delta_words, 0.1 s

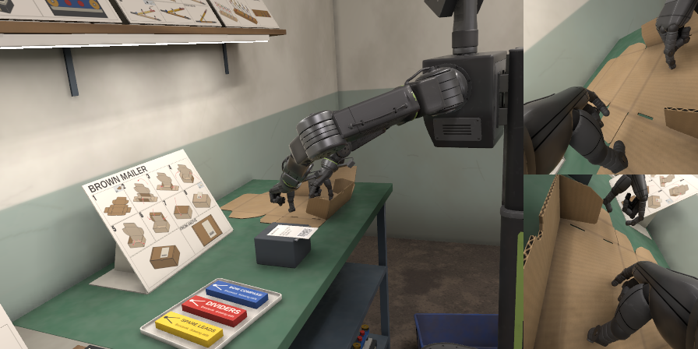R 161 504 1588, 0 100 0, -90 0 -43, 48, tips 13 -1 104, 12 82 104, 5 37 63, -8 34 56, -18 33 50. L 31 471 1439, -4 99 15, 51 15 -85, 27, tips 13 -12 95, 13 -67 95, 5 -37 62, -8 -34 55, -18 -33 49. Base. Camera 517, -2 24 97, 100 9 0

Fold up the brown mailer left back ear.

R right 1 down 16 near 1 tipaway 0 close 15t500510500i502496501m500500500r500500500l501500499 L left 37 down 11 away 7 tipnear 1 cw 11 tipleft 4 open 3t500499498i500501498m500500500r500501501l499500501 B500500500
